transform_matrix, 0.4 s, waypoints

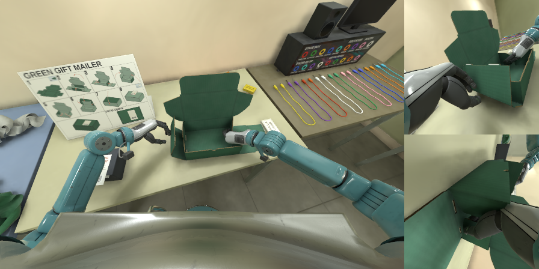R 492 -135 23, 78 -1 -63, -4 100 -5, 0, tips 15 39 125, 21 51 126, 5 50 124. L 427 154 85, 8 -49 -87, -87 39 -30, 21, tips 15 -29 124, 21 -65 125, 4 -65 125. Base. Head 0 57. Camera 132 1 564, 54 0 -84, 0 -100 0
right matrix: -0.629 -0.035 0.777 0.492 -0.063 0.998 -0.006 -0.135 -0.775 -0.053 -0.630 0.023; gripper: 0.000; thumb: 0.015 0.039 0.125; index: 0.021 0.051 0.126; middle: 0.005 0.050 0.124
left matrix: -0.486 -0.871 0.076 0.427 -0.777 0.391 -0.493 0.154 0.400 -0.298 -0.867 0.085; gripper: 0.021; thumb: 0.015 -0.029 0.124; index: 0.021 -0.065 0.125; middle: 0.004 -0.065 0.125
base: 0.000 0.000 0.000
head: 0.001 0.999

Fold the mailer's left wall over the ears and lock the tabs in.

right matrix: -0.593 -0.036 0.805 0.492 -0.063 0.998 -0.002 -0.138 -0.803 -0.052 -0.594 0.012; thumb: 0.019 0.069 0.110; index: 0.019 0.032 0.116; middle: 0.005 0.044 0.120
left matrix: -0.696 -0.714 0.077 0.430 -0.639 0.567 -0.521 0.133 0.328 -0.411 -0.850 0.094; gripper: 0.030; thumb: 0.015 -0.026 0.124; index: 0.022 -0.072 0.126; middle: 0.004 -0.067 0.125
